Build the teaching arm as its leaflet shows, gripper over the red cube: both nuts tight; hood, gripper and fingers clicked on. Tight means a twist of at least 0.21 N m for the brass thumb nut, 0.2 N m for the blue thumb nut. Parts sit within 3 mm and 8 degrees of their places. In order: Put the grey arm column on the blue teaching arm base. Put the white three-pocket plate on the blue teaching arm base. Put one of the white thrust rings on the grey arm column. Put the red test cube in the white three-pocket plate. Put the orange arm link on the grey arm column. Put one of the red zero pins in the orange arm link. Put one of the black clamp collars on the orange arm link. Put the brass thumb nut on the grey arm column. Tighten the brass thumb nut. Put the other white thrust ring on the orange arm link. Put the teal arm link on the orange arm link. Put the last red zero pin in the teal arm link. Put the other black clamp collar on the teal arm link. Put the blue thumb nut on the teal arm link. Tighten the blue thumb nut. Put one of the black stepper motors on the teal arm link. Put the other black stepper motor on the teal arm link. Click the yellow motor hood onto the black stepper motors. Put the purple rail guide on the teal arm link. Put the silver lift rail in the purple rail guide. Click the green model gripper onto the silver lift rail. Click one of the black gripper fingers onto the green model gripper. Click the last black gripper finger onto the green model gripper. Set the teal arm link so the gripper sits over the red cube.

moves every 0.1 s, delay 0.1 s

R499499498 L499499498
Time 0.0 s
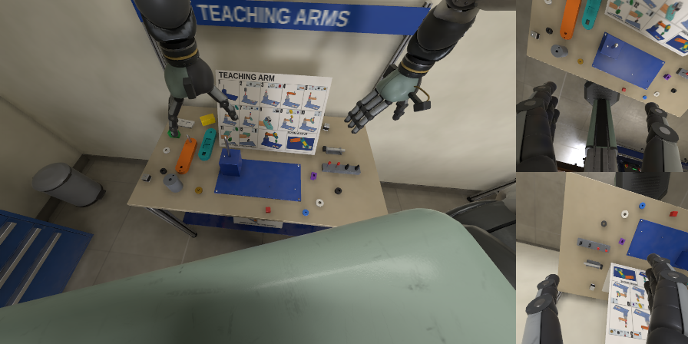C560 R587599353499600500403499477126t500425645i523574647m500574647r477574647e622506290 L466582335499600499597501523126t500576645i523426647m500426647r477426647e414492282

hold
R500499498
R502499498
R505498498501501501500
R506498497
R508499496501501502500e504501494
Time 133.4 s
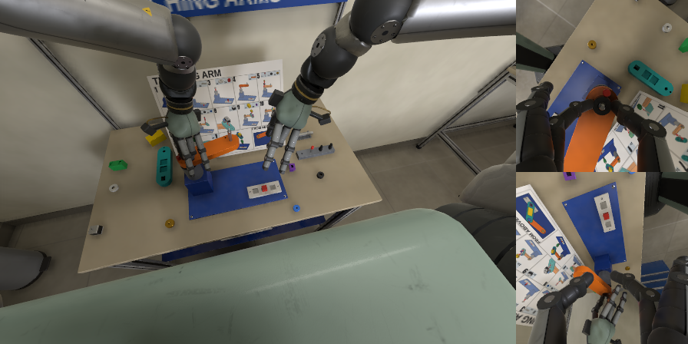C560 R508596331459591499503500400023t500478644i523601631m500519646r477602629e609515311 L445611330477595477430501572023t500521645i523422645m500481646r477412641e421505295

Lt500497499m500505498r500499500
Lt500500499m500501500
Lt500501500m500499500
Lt500501500
Lt500501500r500501501
Lt500502500m500499500r500502502
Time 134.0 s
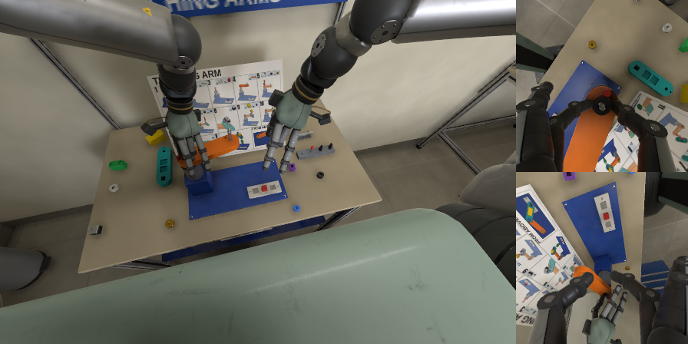C560 R508596331459591499503500400023t500478644i523601631m500519646r477602629e609515311 L445611330477595477430501572025t500522644i523422645m500479646r477412641e421505295

Lt500506501i500498499m500495500r500500501
Lt500509501i500487493m500493500r500492494
Lt500509501i500486492r500492494
Lt500509500i500486492m500497500r500488491
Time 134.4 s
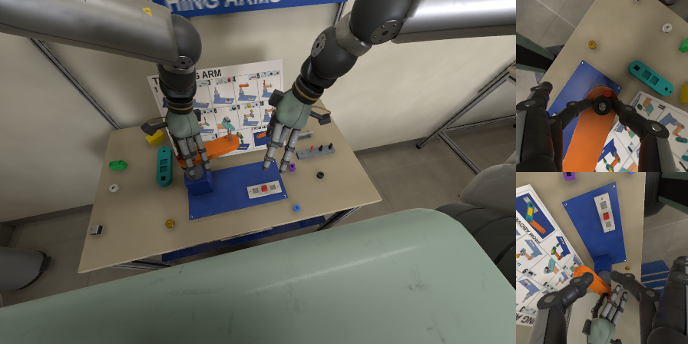C560 R508596331459591499503500400023t500478644i523601631m500519646r477602629e609515311 L445611330477595477430501572032t500525645i523419644m500476646r477412640e421505295

L500499499t500502500i500489492
L500499499t500499500i500490492r500491493
Li500492493
Lt500498500r500496497
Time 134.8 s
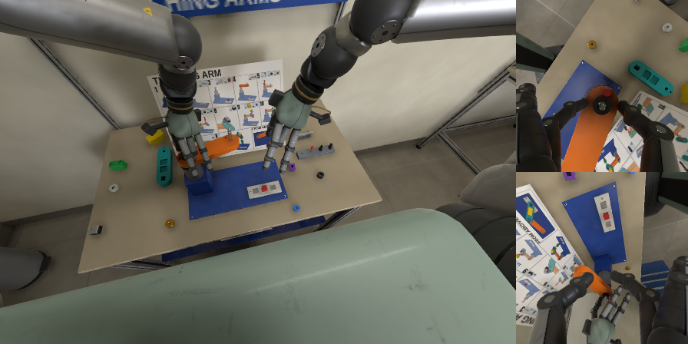C560 R508596331459591499503500400023t500478644i523601631m500519646r477602629e609515311 L445611330477595477430501572041t500532645i523403634m500473646r477401633e421505295

Li500497497
hold
Lr500498498
hold
L500497499
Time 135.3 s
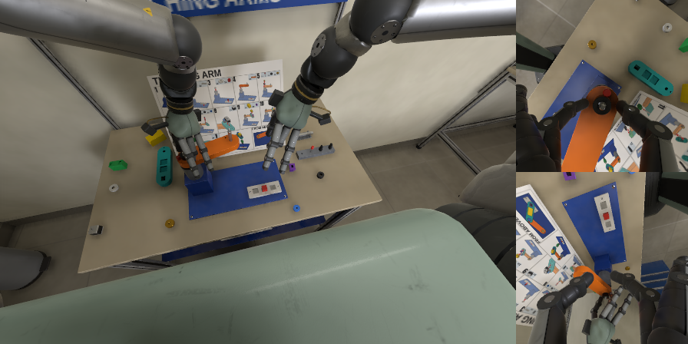C560 R508596331459591499503500400023t500478644i523601631m500519646r477602629e609515311 L445611330477595477430501572040t500530645i523398629m500473646r477399631e421505295

L501493500r500497497
L501490499
L499490496500499499500
L494499489502497499500t500503500m500496500e489496494
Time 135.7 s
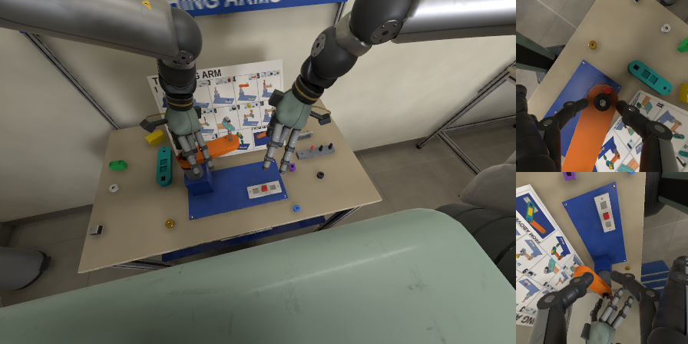C560 R508596331459591499503500400023t500478644i523601631m500519646r477602629e609515311 L446609330478595477430501572040t500530645i523398629m500473646r477399631e422503294

L488515480504495499500t500505500m500494500
L482528472505492498500
L479535468507489496500
L479538465509487495500e444531487
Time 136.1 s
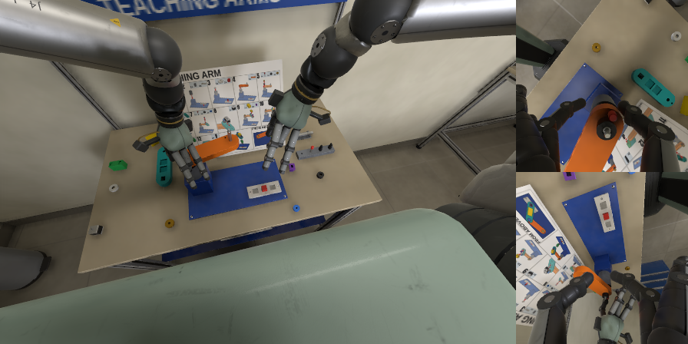C560 R508596331459591499503500400023t500478644i523601631m500519646r477602629e609515311 L440617322482596481424498564048t500534645i523398629m500468646r477399631e411505291

L479539463509485495500e443537483
L478538464509485495500e445543478
L479536466508486495500e451541474
L481534468507487495500e457543471
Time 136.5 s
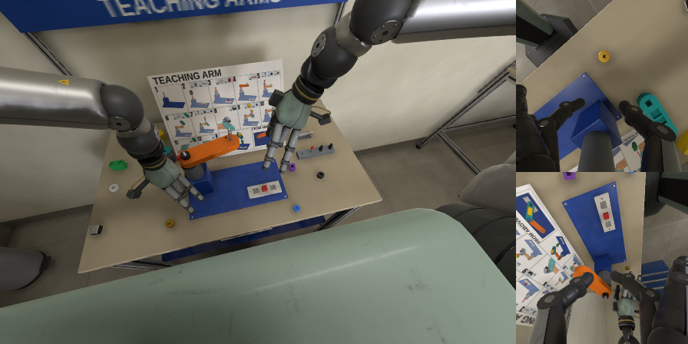C560 R508596331459591499503500400023t500478644i523601631m500519646r477602629e610515311 L431634307492599492411497546050t500534645i523398629m500467646r477399631e387520283

L484531471505489496500e462545470
L486525476504492497500e469538470
L488520481503495498500e478529474
L492516485502496498500e486521480
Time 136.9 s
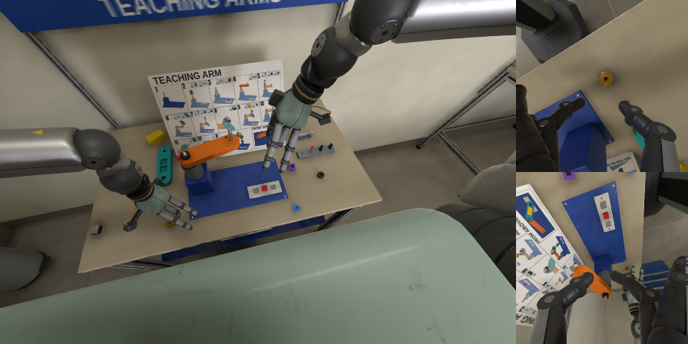C560 R508595331459591499503500400023t500478644i523601631m500519646r477602629e610515311 L425647296498600498405499532050t500534645i523398629m500467646r477399631e370538270

Re498497500 L495511489502497499500e490515485
L497505494e494510491
L499502497
hold
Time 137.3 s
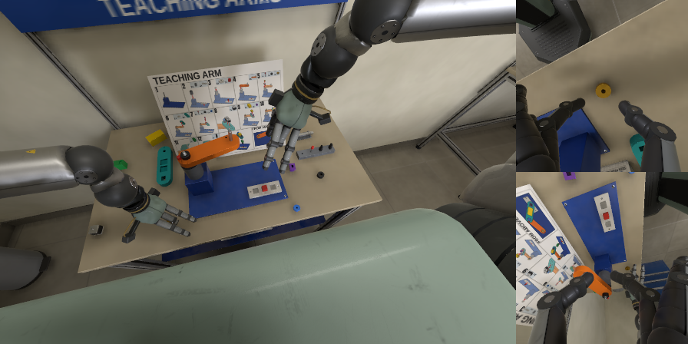C560 R508595331459591499503500400023t500478644i523601631m500519646r477602629e609514311 L422651292500600500404500529050t500534645i523398629m500467646r477399631e365545262

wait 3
L500499499
hold
L501499500
hold
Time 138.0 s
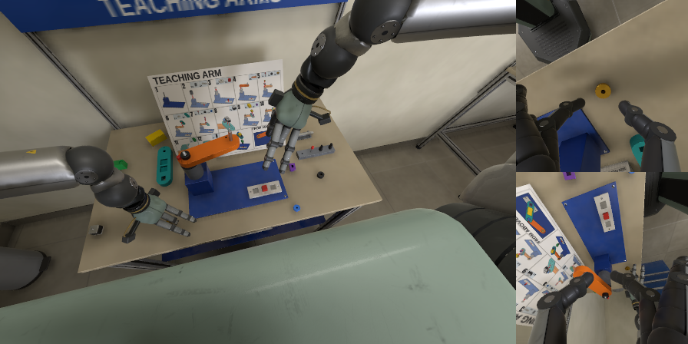C560 R508595331459591499503500400023t500478644i523601631m500519646r477602629e609514311 L422651292500600500404500529050t500534645i523398629m500467646r477399631e365545262

hold
hold
L500503499
L499508498
L499514498
